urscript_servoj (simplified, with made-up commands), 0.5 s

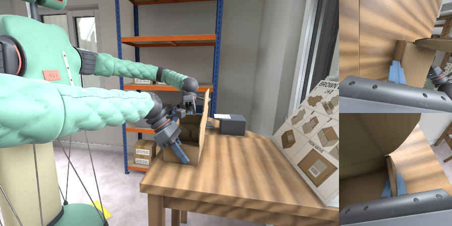R joints 83 44 -100 125 39 -79 91, 718 -115 823, 60 -2 -80, -4 -100 0, 9. L joints 76 56 -86 118 94 -48 56, 699 120 863, 13 -64 -75, -3 -76 64, 0. Torso joints 589. Base. Camera 802 -663 1110, -24 94 -24, 97 25 1
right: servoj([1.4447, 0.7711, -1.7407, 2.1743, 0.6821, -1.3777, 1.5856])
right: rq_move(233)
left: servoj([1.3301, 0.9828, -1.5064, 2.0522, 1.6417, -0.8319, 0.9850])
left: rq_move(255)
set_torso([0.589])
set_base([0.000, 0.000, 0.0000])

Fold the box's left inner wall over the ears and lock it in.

right: servoj([1.4356, 0.7692, -1.7461, 2.1752, 0.6497, -1.3787, 1.6036])
right: rq_move(240)
left: servoj([1.3202, 0.9860, -1.4978, 2.0561, 1.6484, -0.8059, 0.9865])
left: rq_move(185)
set_base([0.000, 0.000, 0.0003])
